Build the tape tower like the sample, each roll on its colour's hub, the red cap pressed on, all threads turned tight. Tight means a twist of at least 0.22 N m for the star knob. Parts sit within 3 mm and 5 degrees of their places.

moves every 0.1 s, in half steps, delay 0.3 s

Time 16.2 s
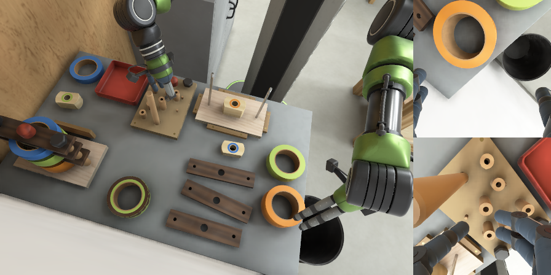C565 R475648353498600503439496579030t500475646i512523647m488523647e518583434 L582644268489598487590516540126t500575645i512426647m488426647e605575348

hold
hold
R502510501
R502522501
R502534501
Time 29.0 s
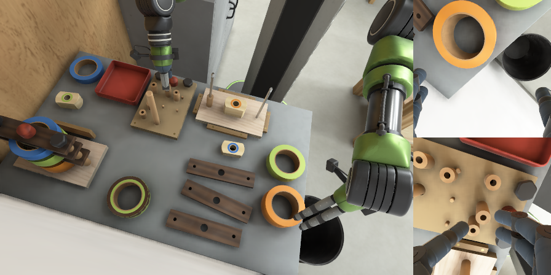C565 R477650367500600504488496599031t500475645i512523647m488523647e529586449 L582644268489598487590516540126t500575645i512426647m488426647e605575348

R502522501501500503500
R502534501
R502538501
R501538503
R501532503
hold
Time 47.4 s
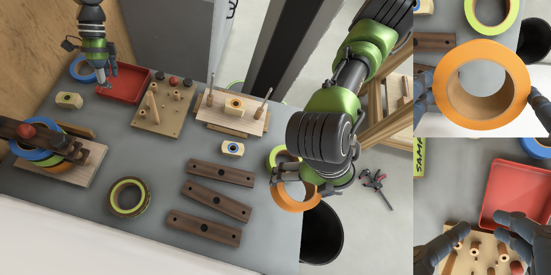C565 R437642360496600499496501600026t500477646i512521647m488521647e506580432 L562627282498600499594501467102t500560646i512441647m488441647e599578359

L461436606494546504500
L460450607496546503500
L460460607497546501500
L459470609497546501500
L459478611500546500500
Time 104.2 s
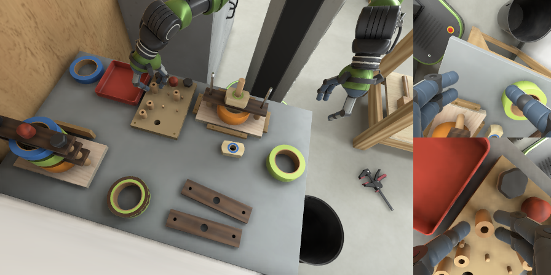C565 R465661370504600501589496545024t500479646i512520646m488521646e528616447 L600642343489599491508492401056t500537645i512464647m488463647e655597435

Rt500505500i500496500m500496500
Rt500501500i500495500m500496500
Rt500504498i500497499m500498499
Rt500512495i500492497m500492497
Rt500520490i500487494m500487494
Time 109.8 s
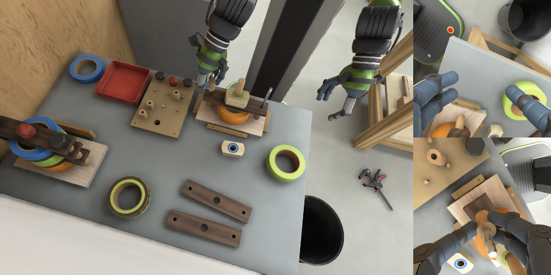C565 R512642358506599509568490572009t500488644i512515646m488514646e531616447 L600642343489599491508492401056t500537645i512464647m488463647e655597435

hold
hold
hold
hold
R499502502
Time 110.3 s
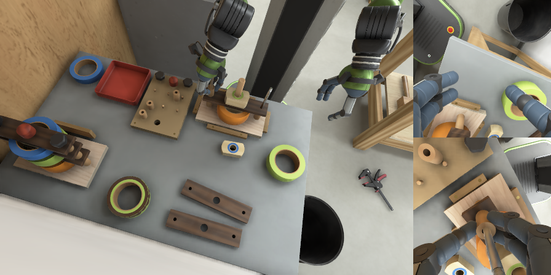C565 R512647358506599509568490572009t500488644i512514646m488514645e531616448 L600642343489599491508492401056t500537645i512464647m488463647e655597435

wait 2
Rt500512495i500487494m500489495
R501500503t500504499i500495499m500496499
Rt500499500i500501500m500501500
Rt500498500i500502500m500502500
R499500502t500497500i500503500m500503500
Rt500496500i500504500m500504500
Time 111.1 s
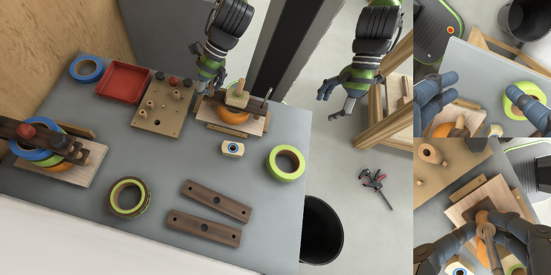C565 R512647358506599508568490572011t500486645i512515646m488515646e531616448 L600642343489599491508492401056t500537645i512464647m488463647e655597435

Rt500493500i500505500m500506500
hold
R500496500t500496501m500502501
R500474500t500496501i500503501m500502501
R500444500m500502501
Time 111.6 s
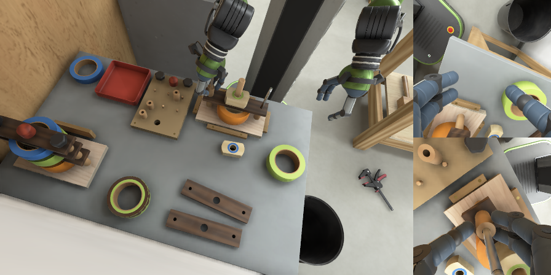C565 R512647358506599509568490572024t500479645i512521646m488521646e531616448 L600642343489599491508492401056t500537645i512464647m488463647e655597435

R500408500i500502500
R499386502
R477390507500504500500
R446412512500510500500
R414462517497518501500
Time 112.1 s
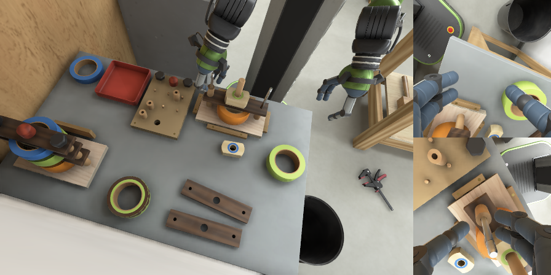C565 R512635358506599508568490572030t500476646i512523647m488523647e530615443 L600642343489599491508492401056t500537645i512464647m488463647e655597435

R395514521496528503500
R392562522496534505500
R401590522496538505500
R423604517496536505500
R446610512496532505500
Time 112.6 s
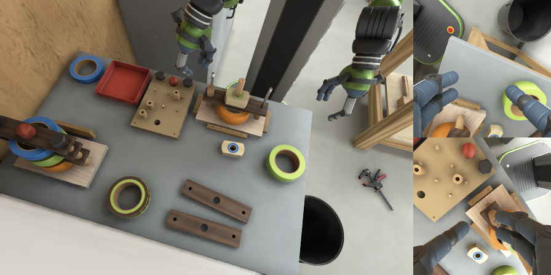C565 R496628361506600506578492562030t500476646i512524646m488523647e528615440 L600642343489599491508492401056t500537645i512464647m488463647e655597435

R468604507497522505500
R484590506
R494560504498506504500
R498532504
hold
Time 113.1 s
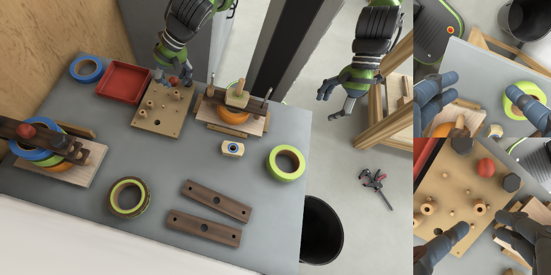C565 R484649363504600503589495546030t500476646i512524646m488523647e529616447 L600642343489599491508492401056t500537645i512464647m488463647e655597435

hold
hold
R501510498
R501520498500498500500
R501530498
R500532500
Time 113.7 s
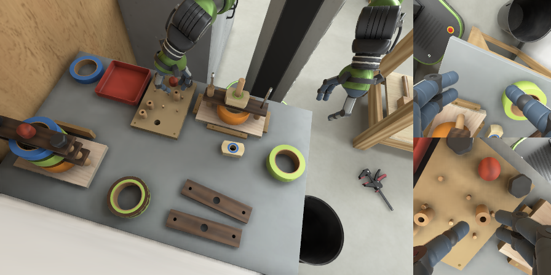C565 R484653364504600502589496545030t500476646i512524646m488523647e530616448 L600642343489599491508492401056t500537645i512464647m488463647e655597435

R502532501
R502526501
R502518501
hold
hold
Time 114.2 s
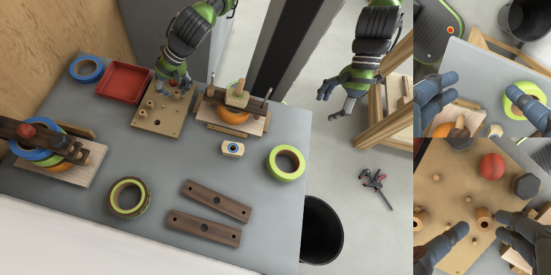C565 R484660363504600502589496545030t500476646i512524646m488523647e530616449 L600642343489599491508492401056t500537645i512464647m488463647e655597435

hold
hold
R499500502t500506500i500496500m500495500
hold
R499502502i500496500m500495500
Rt500506500i500496500m500495500
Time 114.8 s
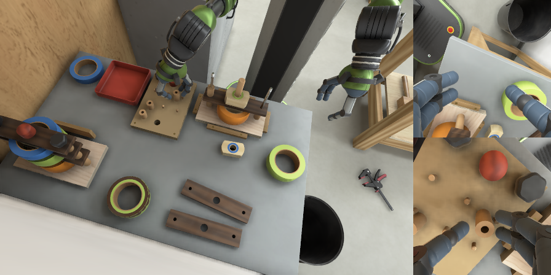C565 R484661363504600502589496545029t500476646i512523646m488523647e530616449 L600642343489599491508492401056t500537645i512464647m488463647e655597435

R502500501t500506500i500496500m500495500
Ri500496500m500495500
Rt500506500i500496500m500494500
Rt500505498i500497499m500497499
Rt500512494i500492497m500491496
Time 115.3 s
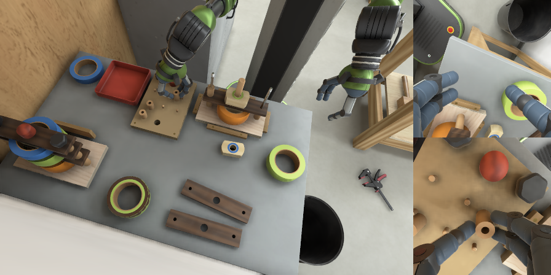C565 R484662363504600502589496545015t500485646i512518647m488516647e530616449 L600642343489599491508492401056t500537645i512464647m488463647e655597435

Rt500519490i500486494m500485493
Rt500520489i500485493m500483492
R499494502t500519491i500484494m500482493
R499468502t500518491
R502434501
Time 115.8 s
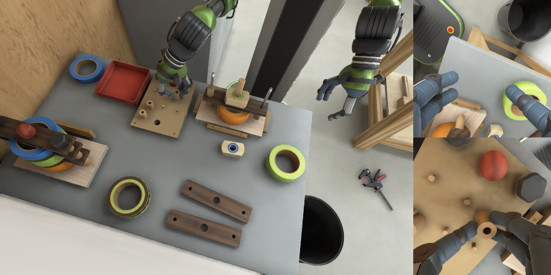C565 R484661363504600502589496545009t500489644i512516646m488515647e530616449 L600642343489599491508492401056t500537645i512464647m488463647e655597435

R507398499m500482492
R514376498
R527364495500496500500
R541364493500488500500
R563374488500478500500
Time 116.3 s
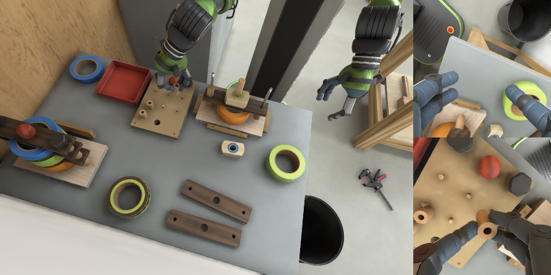C565 R485648363503600502589496545009t500489644i512516646m488515647e529616447 L600642343489599491508492401056t500537645i512464647m488463647e655597435

R583388484501468498500
R601410479501458498500
R613430476501454498500
R618452474501452498500
R620468475501450498500
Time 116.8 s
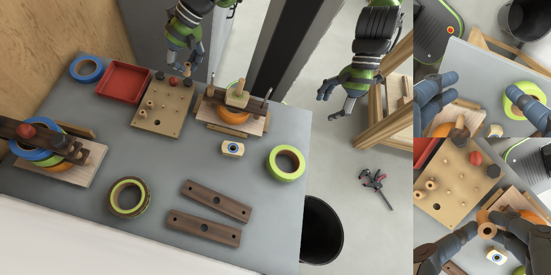C565 R498622360503600502581496559009t500489644i512516646m488514647e528615438 L600642343489599491508492401056t500537645i512464647m488463647e655597435

R620480475500450500500
R623488474500450500500
R628492472500452500500t500517492
R633492472499452497500
R630494473499456497500
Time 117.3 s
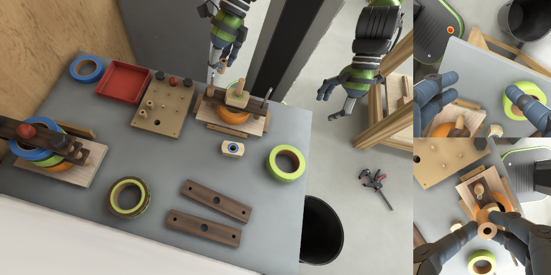C565 R523615354501600504555496584009t500489644i512516646m488514647e532614433 L600642343489599491508492401056t500537645i512464647m488463647e655597435

R622500476499462497500
R598516480501472498500
R573530486501480498500
R541528493
R519516498
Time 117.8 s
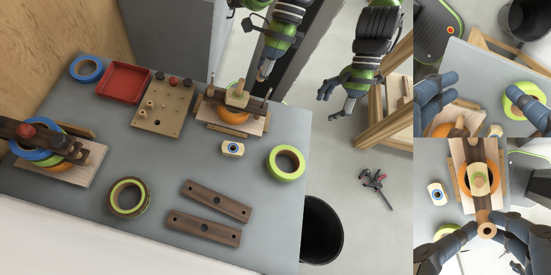C565 R549615348500600504527496596009t500489644i512516646m488514647e537613428 L600642343489599491508492401056t500537645i512464647m488463647e655597435

hold
R499500502498500499500
R499500502
hold
hold
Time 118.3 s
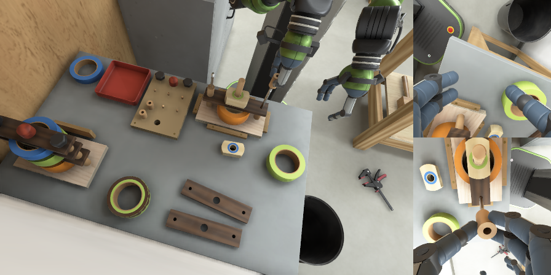C565 R554619347501600504523496597009t500489644i512516646m488514647e538613429 L600642343489599491508492401056t500537645i512464647m488463647e655597435

R499502502503500499500
R497506501506500496500
R496510498510500494500
R496512498510500494500
R498514499507500494500
R500514500
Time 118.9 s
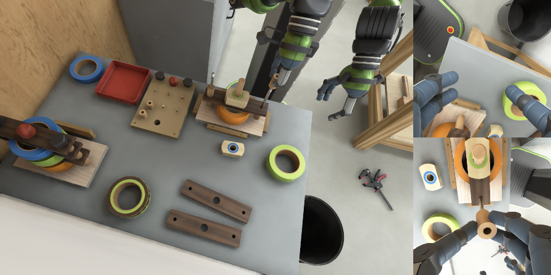C565 R554619347502600506523494597009t500489644i512516646m488514647e538613428 L600642343489599491508492401056t500537645i512464647m488463647e655597435

R500514500t500516493m500481492
R499514502
R499514502
R499514502
R499514502
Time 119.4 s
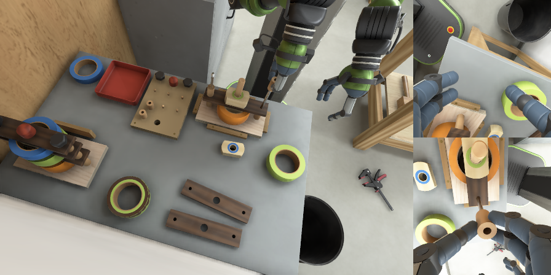C565 R554622347505599510523489597009t500488644i512515646m488514647e538612428 L600642343489599491508492401056t500537645i512464647m488463647e655597435

R499514502
R501512503
hold
hold
hold
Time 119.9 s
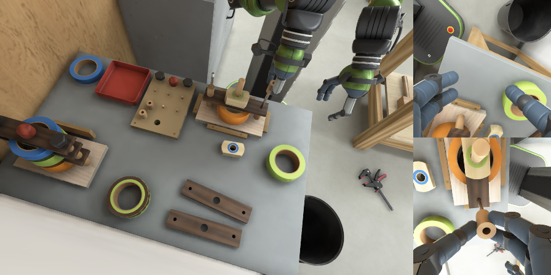C565 R554626347505599510523489597009t500488645i512515646m488514646e537613430 L600642343489599491508492401056t500537645i512464647m488463647e655597435

R499520502
R499542502
R498564504
R499572502
R499574502
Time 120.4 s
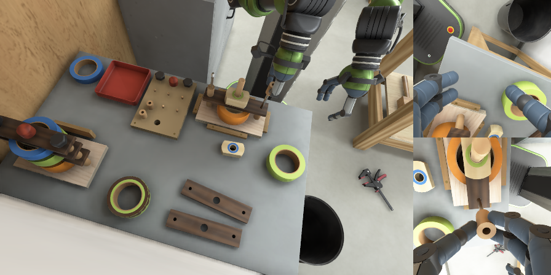C565 R554629347505599510523489597009t500488645i512515646m488514646e537613431 L600642343489599491508492401056t500537645i512464647m488463647e655597435

R499568502
R499554502
R499538502
R499526502
R499518502
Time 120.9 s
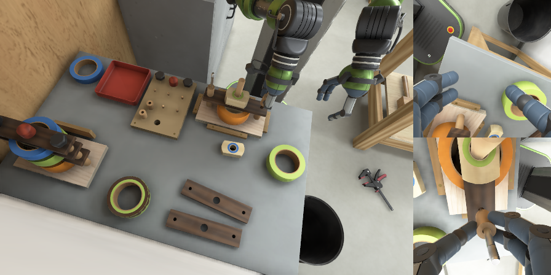C565 R554643347505599510523489597009t500488645i512515646m488514646e535615437 L600642343489599491508492401056t500537645i512464647m488463647e655597435

hold
hold
hold
R499500502t500509497i500492497m500490496
R499498502t500501500i500499500m500499500
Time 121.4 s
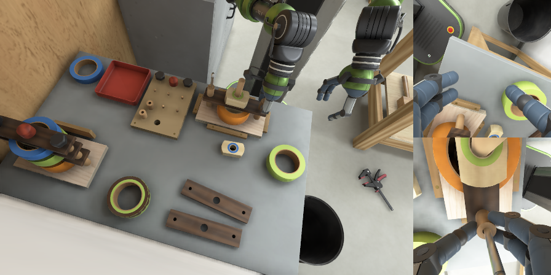C565 R554647347505599510523489597009t500488645i512515646m488514646e535615438 L600642343489599491508492401056t500537645i512464647m488463647e655597435

Rt500498500i500501500m500501500
Rt500497500i500503500m500503500
Rt500497500i500504500m500504500
Rt500493500i500506500m500506500
Rt500493500i500506500
Ri500502500
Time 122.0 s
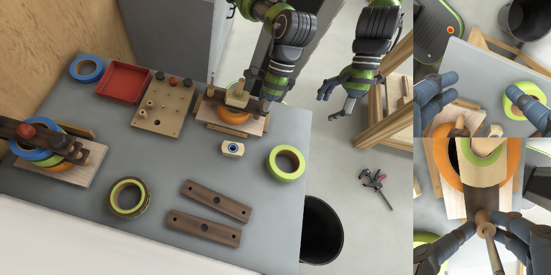C565 R554647347505599510523489597016t500485645i512518646m488517647e535615438 L600642343489599491508492401056t500537645i512464647m488463647e655597435

hold
R499484502t500492500i500505500m500507499
R499456502t500485500i500514500m500515499
R500422500t500477500i500522500m500522499
R502392501t500474500i500527500m500527500
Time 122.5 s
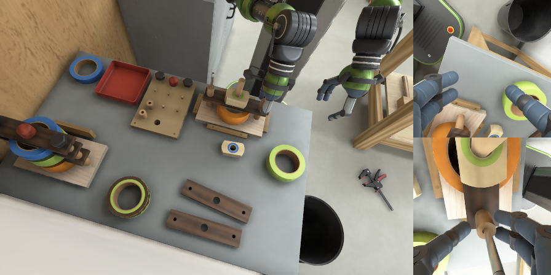C565 R554646347505599510523489597028t500477645i512523646m488523647e535615438 L600642343489599491508492401056t500537645i512464647m488463647e655597435

R508388488t500472500i500529500m500528500
R521406459499498502500t500472500i500527500m500529500
R535450430499494502500t500482500m500518500
R546500407496492503500t500487499i500513499m500513499
R552544399495488502500m500505500
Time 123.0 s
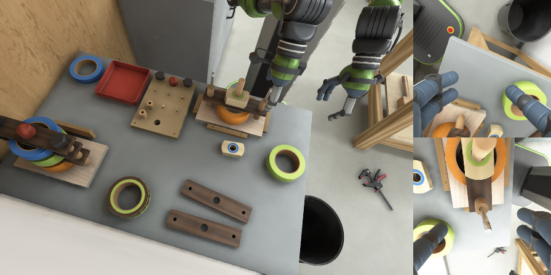C565 R555628345505599509522490597101t500440646i512559647m488559647e537613429 L600642343489599491508492401056t500537645i512464647m488463647e655597435

R553568397492486503500t500497500m500503500
R552580399490486502500i500501500
R549586401490486502500
R545592410490486502500
R539596423490486502500
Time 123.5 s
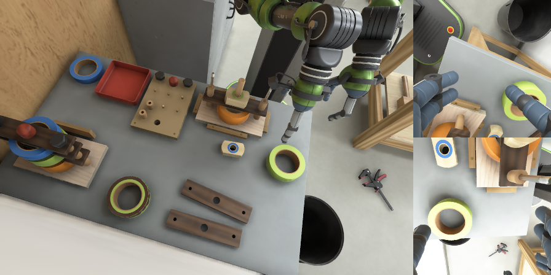C565 R565634324502600507515493599126t500427645i512571646m488571647e543607415 L601642342489599491508492401056t500537645i512464647m488463647e655597435

R530596441
R520588463494494499500
R511570481
R504542495
R500518500
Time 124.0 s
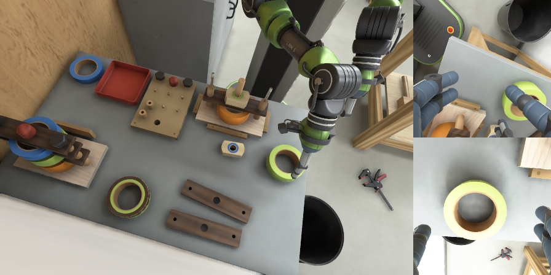C565 R573653308500600503507497600126t500428646i512571646m488571647e547602406 L601642342489599491508492401056t500537645i512464647m488463647e655597435

R499504502
hold
hold
R499508502498498499500
R499518502
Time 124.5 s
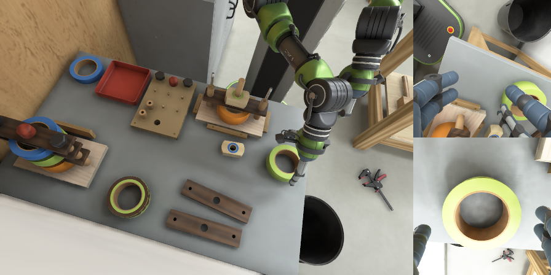C565 R573659307500600501506499600126t500428646i512571646m488571647e547602406 L600642343489599491508492401056t500537645i512464647m488463647e655597435

R499528502499498502500
R499532502
R501530503
R501526503
R499516502
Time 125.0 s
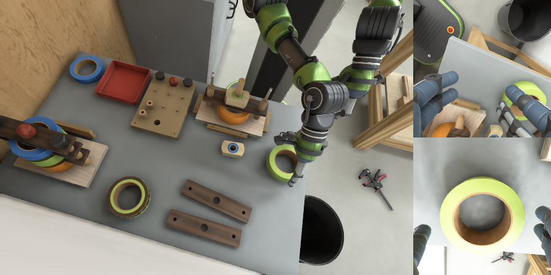C565 R573663307500600501505499600126t500428646i512571646m488571647e547602406 L600642343489599491508492401056t500537645i512464647m488463647e655597435

hold
hold
hold
hold
hold
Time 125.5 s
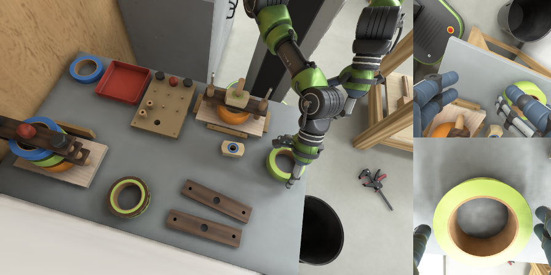C565 R573666307499600501505499600126t500428646i512571646m488571647e547602405 L601642342489599491508492401056t500537645i512464647m488463647e655597435

hold
hold
R500496504
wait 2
R499498502
hold
Rt500504500i500495500m500496500
R499500502t500505500m500495500
Ri500495500
Rt500504500i500495500m500496500
R499500502t500504500i500495500m500496500
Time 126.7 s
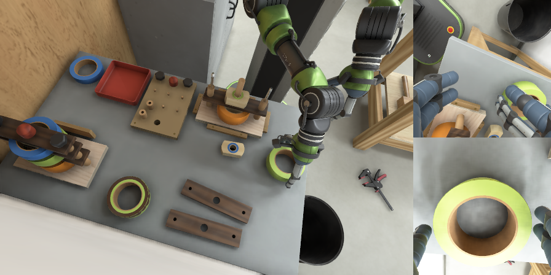C565 R573666307499600501505499600119t500431646i512567647m488568647e547602405 L601642342489599491508492401056t500537645i512464647m488463647e655597435

Rt500504500i500495500m500496500
Rt500504500i500495500m500496500
Rt500502500i500501500m500496500
Rt500504501i500497501m500498501
Rt500512502i500490502m500492502
Rt500520502i500483502m500485502
Rt500521502i500482502m500483502
Rt500521501i500482501m500483501
Ri500482501m500483501
R498494504t500520501
R498468504
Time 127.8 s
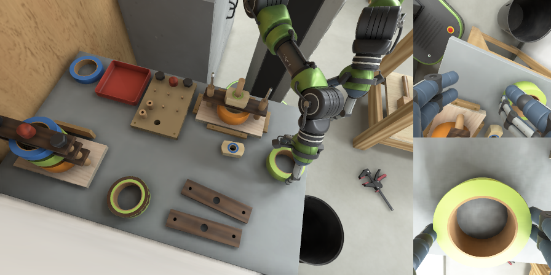C565 R573667307499600501505499600102t500440646i512559647m488560647e547602405 L601642342489599491508492401056t500537645i512464647m488463647e655597435

R497436505
R494402508
R488384516
R482374525500504500500
R473372534500508500500
R463376545501512498500
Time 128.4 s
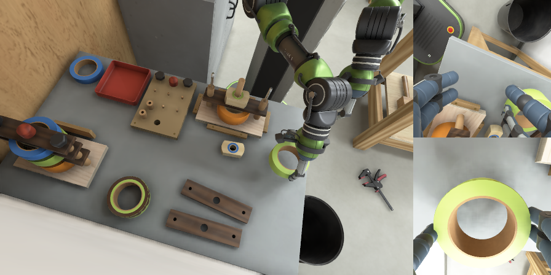C565 R572654308500600501505499600102t500440646i512559647m488560647e547603407 L600642342489599491508492401056t500537645i512464647m488463647e655597435

R453382557501516498500
R441396569502518501500 L499498502500498500500
R434408579502520501500
R425424588502522501500
R420436595502522501500
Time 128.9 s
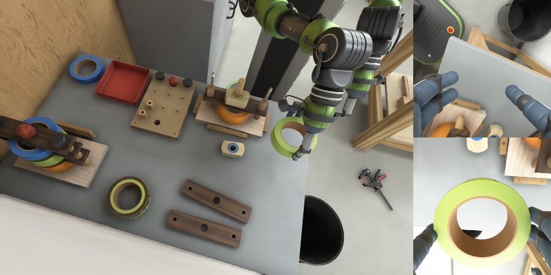C565 R565629317501600500514500599102t500440646i512559647m488560647e544605411 L601642342489599491508492401056t500537645i512464647m488463647e655597435

R415448599502522501500
R415454601502522501500
R412464602502522501500
R414478603500520500500
R423512592500516500500 L501500503
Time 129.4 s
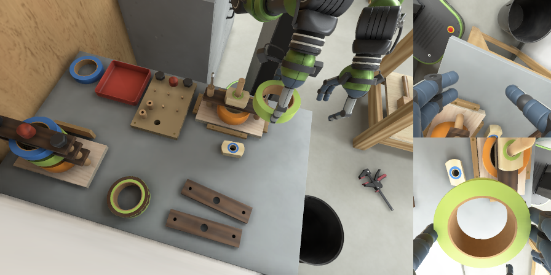C565 R549616335501600500528500596102t500440646i512559647m488560647e538610421 L600642342489599491509492401056t500537645i512464647m488463647e654597435

R435550576502512501500
R459584549
R479600526
R496596509
R499582502500500500500
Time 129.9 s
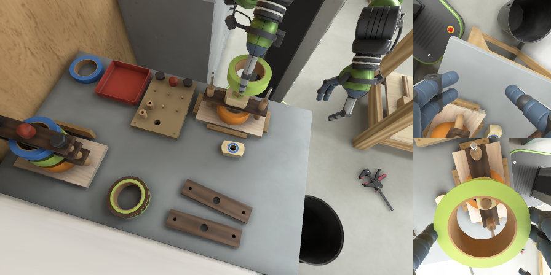C565 R534620353501600501539499592102t500440646i512559647m488560647e533615438 L600642343489599491509492401056t500537645i512464647m488463647e654597435

R501552503
hold
R499506502
hold
hold
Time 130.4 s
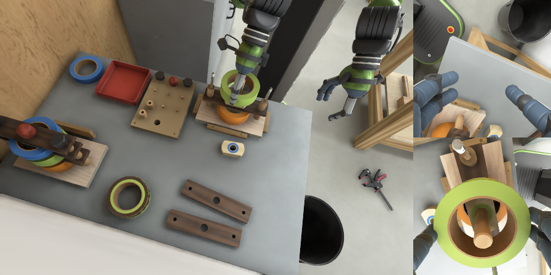C565 R533635354501600501539499592102t500440646i512559647m488560647e532616447 L601642343489599491509492401056t500537645i512464647m488463647e654597435

hold
hold
R500498500
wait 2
R502500501
R502504501501500503500
R502508501502500505500
R502510501502500505500
R502512501502500505500
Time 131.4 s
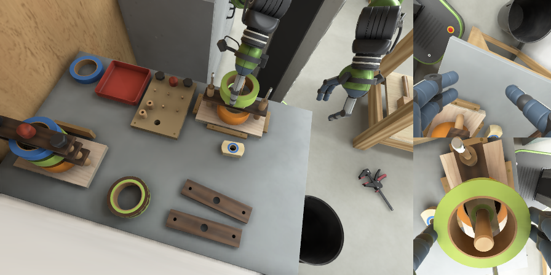C565 R533635353500600501539499592102t500440646i512559647m488560647e532616447 L601642343489599491509492401056t500537645i512464647m488463647e654597435

R502510501
R502510501
R501510503
R499510502
hold
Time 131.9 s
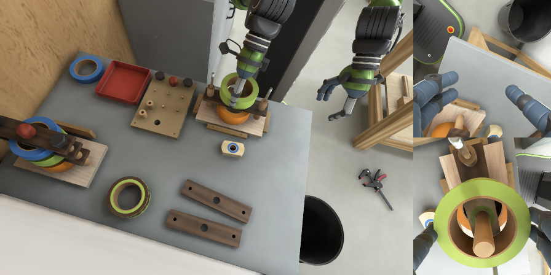C565 R534638353497600502539499592102t500440646i512559647m488560647e532616447 L601642343489599491509492401056t500537645i512464647m488463647e654597435

hold
hold
hold
R501514503
R501528503
R501536503
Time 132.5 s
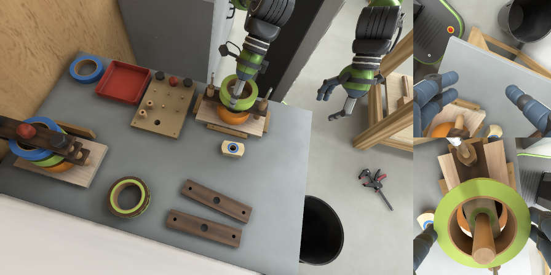C565 R533639353497600502539499592102t500440646i512559647m488560647e532616448 L601642343489599491509492401056t500537645i512464647m488463647e654597435

R499530502
R499522502
R499516502
hold
hold
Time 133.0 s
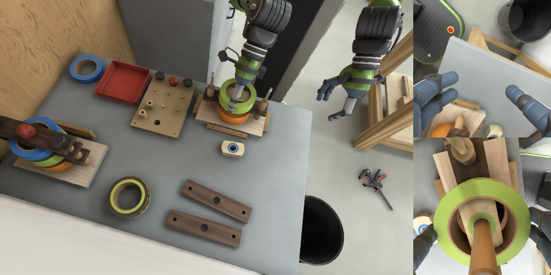C565 R534645353497600502539499592102t500440646i512559647m488560647e532616450 L601642343489599491509492401056t500537645i512464647m488463647e654597435

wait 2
Rt500510501i500492501m500492501
R500496500t500501500i500500501m500500501
Rt500499500i500502500m500502500
Rt500498500i500502500m500502500
Rt500496500i500502500m500502500
Rt500493500i500506500m500506500
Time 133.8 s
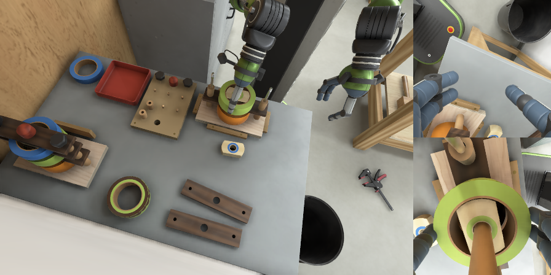C565 R533646353497600502539499592105t500439646i512561647m488561647e532616450 L601642343489599491509492401056t500537645i512464647m488463647e654597435

Rt500492500i500506500m500506500
Rt500495500i500504500m500503500
R501486503t500499500 L488502492500502500500t500502501i500498500m500499500
R501458503 L467508476501504498500
R499422502 L440514454501508498500
